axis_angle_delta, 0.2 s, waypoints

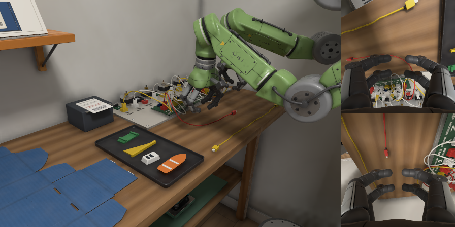R 421 -60 99, 4 -23 -97, 100 -6 5, 17, tips 18 -18 129, 18 15 128, -18 15 129, -18 -15 128. L 405 180 88, 12 -12 -99, 34 94 -7, 26, tips 18 21 131, 18 -21 131, -18 -22 131, -18 21 131. Base. Camera -28 831 416, 60 -69 -41, -75 -66 1

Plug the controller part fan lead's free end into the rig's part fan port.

right position: -2.7 0.2 -4.3; rotation: -0.75 0.63 -0.21 4.5; gripper: 2.3; thumb: 0.0 -0.2 0.1; index: 0.0 0.5 0.2; middle: 0.0 0.5 0.2; ring: 0.0 -0.5 0.2
left position: 0.0 0.0 0.0; gripper: 2.6; thumb: 0.0 0.1 0.0; index: 0.0 -0.1 0.0; middle: 0.0 -0.1 0.0; ring: 0.0 0.0 0.0
base: 0.0 0.0 0.0
